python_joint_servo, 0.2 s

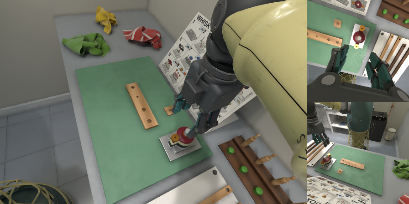R joints 130 52 54 104 112 82 63, 723 -318 1055, 0 0 -100, -35 -94 0, 60. Torso joints 586. Base. Camera 498 -362 1361, 49 35 -80, 70 -71 12
arm.servo_j([2.263, 0.912, 0.946, 1.808, 1.953, 1.436, 1.099])
arm.gripper.move(0.060)
torso.move(0.586)
base.move(0.000, 0.000, 0.000)

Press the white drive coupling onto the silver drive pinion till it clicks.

finish()
